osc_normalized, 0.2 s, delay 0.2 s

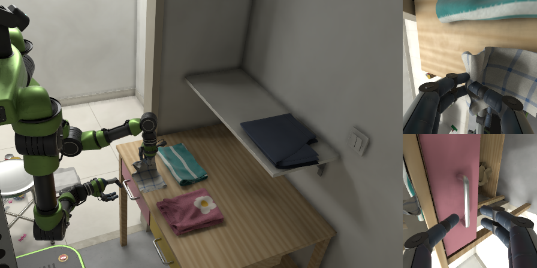R 420 72 690, 82 12 -56, -55 -8 -83, 34, tips 0 -26 146, 12 25 147, -12 25 147. L 557 85 827, 0 43 -90, 0 -90 -43, 0, tips 0 6 141, 12 -9 145, -12 -7 144. Base. Camera -46 -1356 2104, 43 69 -58, 88 -46 10

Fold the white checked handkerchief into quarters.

[0.000, 0.000, 0.000, 0.000, 0.000, 0.000, 0.46, 0.000, 0.000, 0.000, 0.000, 0.000, 0.000, 0.000, 0.000, 0.000, 0.002, -0.005, -0.002, 0.000, 0.000, 0.000, 1.00, 0.000, -0.006, 0.001, 0.000, 0.000, 0.000, 0.000, 0.000, 0.000, 0.000, 0.000, 0.000]
